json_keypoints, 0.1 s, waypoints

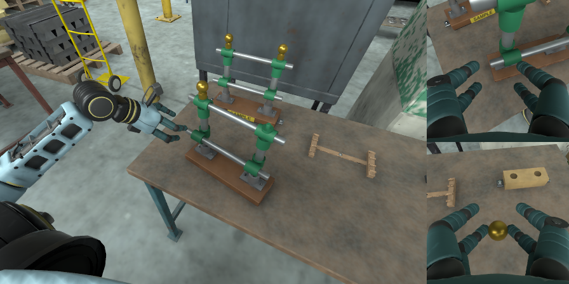R 560 -467 154, 75 -14 -65, -18 -98 1, 51, tips 19 -34 131, 19 33 131, -19 21 130, -19 -22 130. L 469 307 202, 61 -35 -71, -53 -85 -3, 51, tips 19 34 131, 19 -34 131, -19 -33 131, -19 34 131. Base. Camera 125 31 610, 61 26 -75, 40 -92 0
{"right": {"points": [470.1, -450.2, 232.0, 565.9, -431.9, 153.6, 553.2, -501.9, 154.0], "thumb": [18.5, -33.9, 130.9], "index": [18.6, 33.5, 131.3], "middle": [-18.6, 21.3, 129.8], "ring": [-18.6, -21.5, 130.0]}, "left": {"points": [396.2, 348.9, 288.0, 450.1, 276.7, 201.1, 487.8, 337.2, 203.6], "thumb": [18.7, 33.9, 131.3], "index": [18.6, -33.7, 130.9], "middle": [-18.6, -33.4, 130.8], "ring": [-18.6, 33.6, 130.5]}, "base": [0.0, 0.0, 0.000]}

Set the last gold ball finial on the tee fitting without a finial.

{"right": {"points": [449.3, -368.3, 277.9, 536.1, -324.3, 199.2, 543.2, -395.0, 199.6], "thumb": [18.5, -34.1, 130.9], "index": [18.6, 33.8, 131.3], "middle": [-18.6, 5.4, 124.2], "ring": [-18.6, -5.2, 124.3]}, "left": {"points": [396.0, 349.2, 288.1, 449.8, 276.7, 201.3, 487.9, 337.6, 203.7], "thumb": [18.6, 34.1, 131.3], "index": [18.6, -34.0, 130.9], "middle": [-18.6, -33.8, 130.7], "ring": [-18.6, 34.0, 130.6]}, "base": [-0.1, 0.4, 0.000]}
